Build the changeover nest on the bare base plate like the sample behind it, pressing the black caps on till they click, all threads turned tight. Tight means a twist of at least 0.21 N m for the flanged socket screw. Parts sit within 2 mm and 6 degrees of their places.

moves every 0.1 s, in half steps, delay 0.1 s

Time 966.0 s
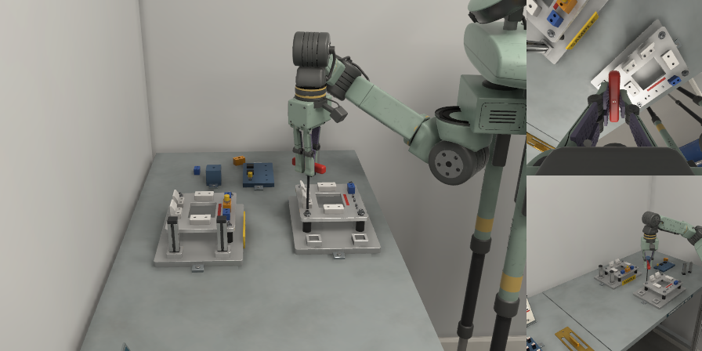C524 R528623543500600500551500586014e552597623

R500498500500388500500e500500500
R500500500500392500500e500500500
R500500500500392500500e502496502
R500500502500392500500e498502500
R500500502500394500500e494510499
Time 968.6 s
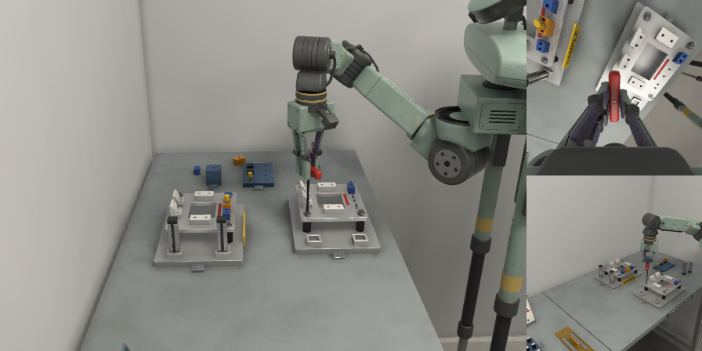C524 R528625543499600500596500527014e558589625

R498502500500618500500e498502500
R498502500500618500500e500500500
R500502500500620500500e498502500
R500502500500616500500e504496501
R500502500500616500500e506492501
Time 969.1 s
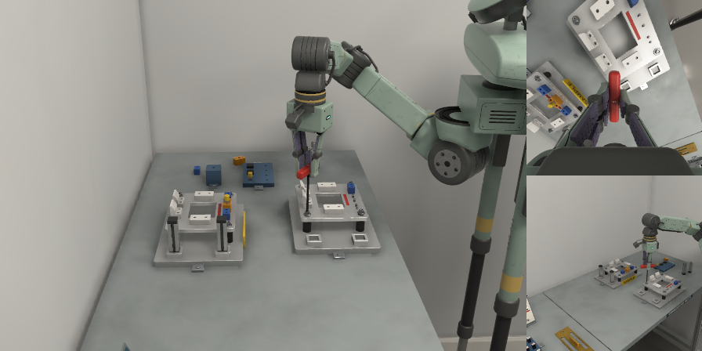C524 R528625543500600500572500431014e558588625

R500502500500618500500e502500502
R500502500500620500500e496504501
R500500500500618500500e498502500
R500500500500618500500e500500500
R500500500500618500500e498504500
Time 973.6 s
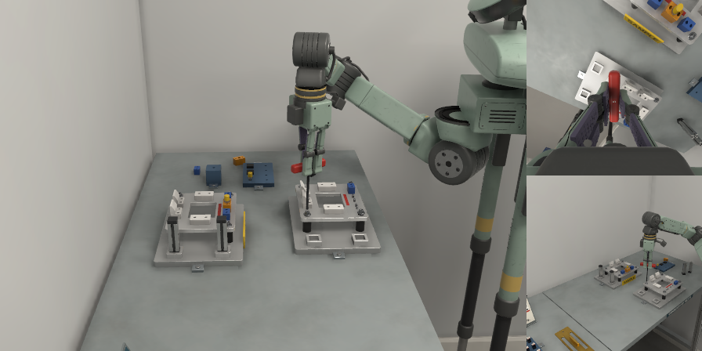C524 R528623543499600500439500579014e552596623

R500510500500472500500
R500512500500498500500
R502510500500544500500
R500504500500586500500
R500502500500610500500
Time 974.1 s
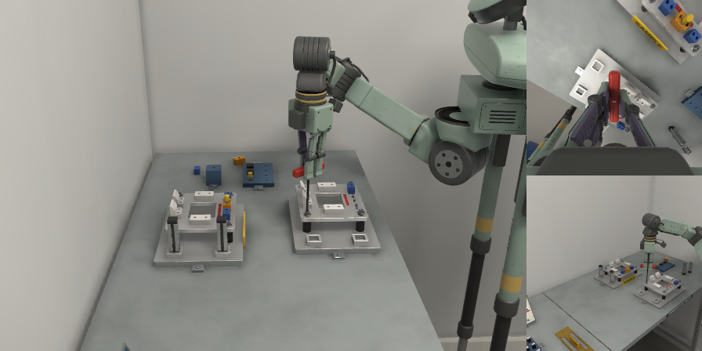C524 R528625543500600500453500588014e553595624

R500502500500616500500e531456504
R500502500500614500500e516478502
R500502500500616500500e510484501
R500502500500616500500e506490499
R500502500500618500500e500500500
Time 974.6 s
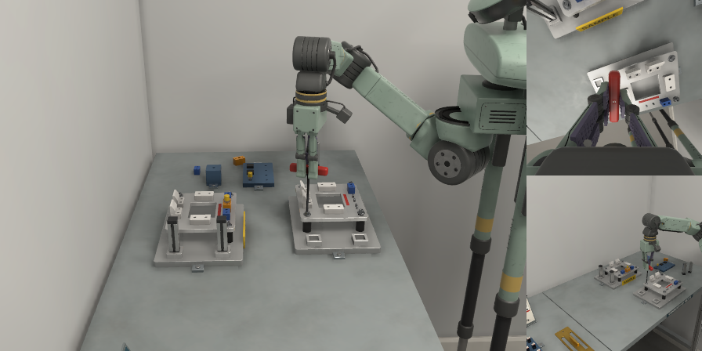C524 R528625543500600500551500586014e558588625

R500502500500616500500e496506499
R498502500500616500500e498504500
R500502500500614500500e500500500
R500502500500618500500e496504501
R500502500500614500500e502496500
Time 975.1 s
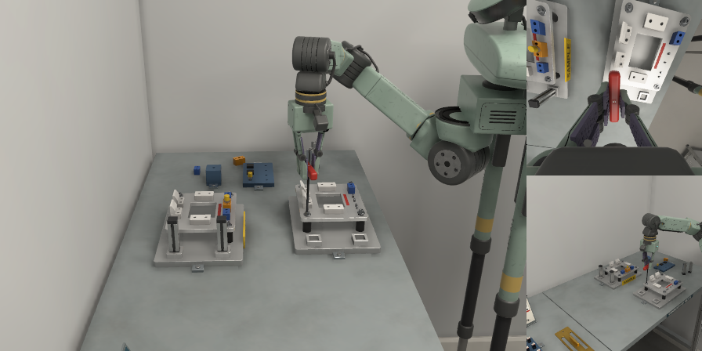C524 R528625543500600500600500501014e558589625

R498502500500614500500e504494499
R498502500500614500500e500502500
R498502500500614500500e496506501
R500502500500614500500e498502500
R500502500500616500500e500500502
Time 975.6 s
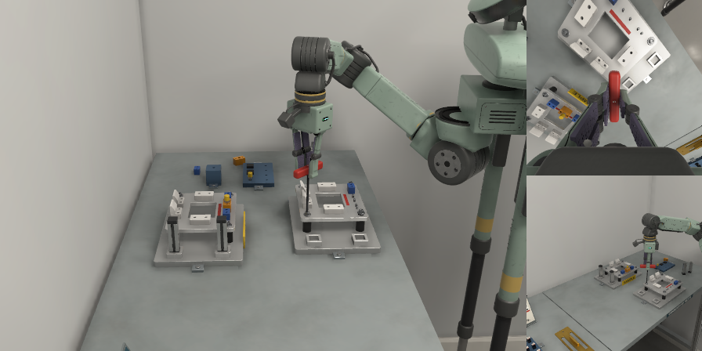C524 R528625543500600500553500415014e558588625

R500502500500614500500e496506501
R500502500500618500500e494508501
R500502500500614500500e502496500
R500502500500614500500e504496501
R500502500500616500500e500502500
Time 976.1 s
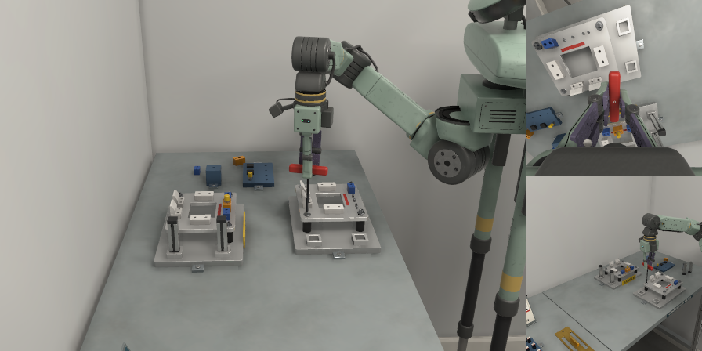C524 R528625543500600500455500410014e558588625

R500502500500614500500e500500500
R500502500500614500500e510486501
R500502500500608500500e506492501
R500502500500568500500e498504500
R500500500500530500500
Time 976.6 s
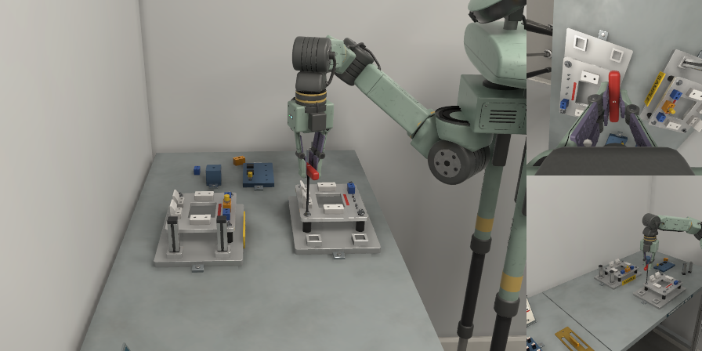C524 R528625543500600500402500479014e559587625

hold
hold
R500496500
R500490500500496500500
R500486500500484500500
R500490500500464500500
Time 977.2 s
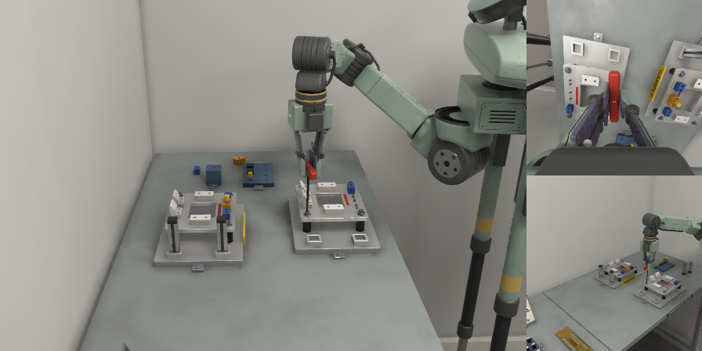C524 R528624543500600500402500479014e559587625

R498496500502434500500
R498500500502408500500e463548493
R500500500500394500500
R500500500500390500500e481528494
R500500500500390500500e498504498
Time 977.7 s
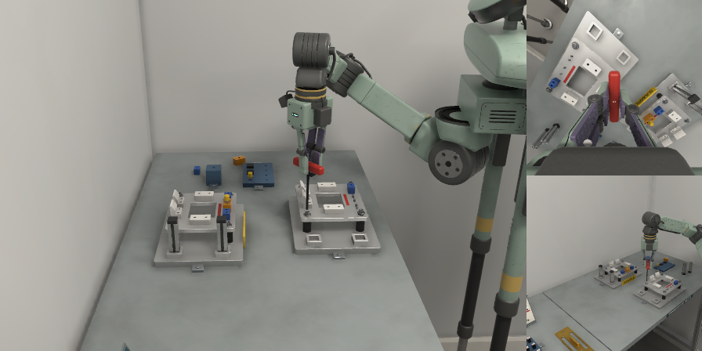C524 R528623543500600500439499421014e552597623

R500500500502392500500e502496500
R500500500500392500500e500498500
R500500500500390500500e500498500
R500500500500392500500e496506499
R500500500500390500500e498502498
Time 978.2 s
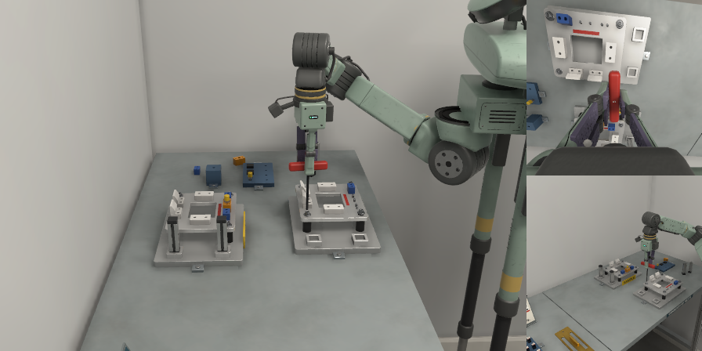C524 R528623543500600500529500404014e552596623

R500500500500390500500e504494499
R502498500500392500500e500500500
R502500500500392500500e500500500
R500500498500390500500e502496500
R500500500500390500500e500500500
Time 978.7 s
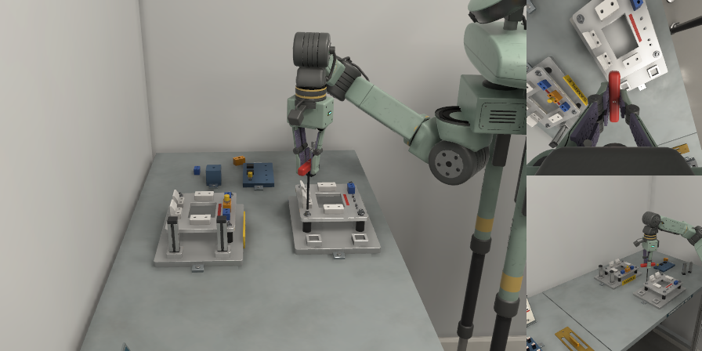C524 R528623543500600500595500470014e552596623

R500500500500390500500e500500500
R500500500500392500500e498504498
R500500500500392500500e498502498
R500500500500390500500e502496502
R500500500500392500500e500498500
